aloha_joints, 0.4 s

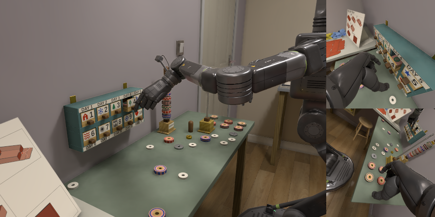R joints 67 79 -86 130 93 -45 -32, 301 -216 132, 0 0 -100, 26 97 -1, 45, tips 15 6 124, 15 88 125, 6 44 74, -10 40 66, -21 39 59. L joints 70 58 -69 98 32 -89 132, 576 416 224, 54 -6 -84, -10 -100 1, 45, tips 15 -6 124, 15 -87 125, 7 -44 74, -10 -40 66, -21 -38 59. Torso joints 310. Base. Camera 19 1169 499, 50 -82 -29, -85 -52 -1
[1.219, 1.014, -1.206, 1.706, 0.553, -1.560, 2.296, 0.47, 0.015, -0.006, 0.124, 0.015, -0.087, 0.125, 0.007, -0.044, 0.074, -0.010, -0.040, 0.066, -0.021, -0.038, 0.059, 1.169, 1.381, -1.494, 2.264, 1.618, -0.785, -0.564, 0.47, 0.015, 0.006, 0.124, 0.015, 0.088, 0.125, 0.006, 0.044, 0.074, -0.010, 0.040, 0.066, -0.021, 0.039, 0.059, 0.310, 0.000, 0.000, 0.000]

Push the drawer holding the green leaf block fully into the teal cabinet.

[1.248, 0.970, -1.236, 1.692, 0.556, -1.552, 2.289, 0.47, 0.015, -0.006, 0.124, 0.015, -0.087, 0.125, 0.007, -0.044, 0.073, -0.010, -0.040, 0.066, -0.021, -0.039, 0.060, 1.171, 1.382, -1.492, 2.266, 1.618, -0.787, -0.562, 0.47, 0.015, 0.006, 0.124, 0.015, 0.088, 0.125, 0.006, 0.044, 0.074, -0.010, 0.040, 0.066, -0.021, 0.039, 0.059, 0.309, 0.000, 0.000, 0.000]
